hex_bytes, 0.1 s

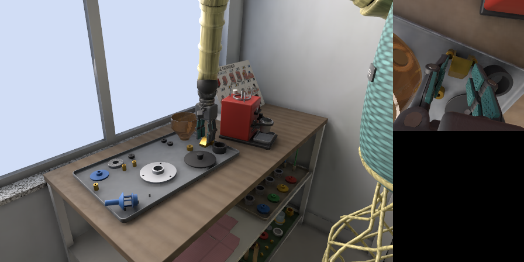R 46 497 1033, 0 100 0, 78 0 -63, 44. Base. Camera 1327, 0 42 91, 100 -1 0

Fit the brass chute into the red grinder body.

7FD8048198008008009C7800800800
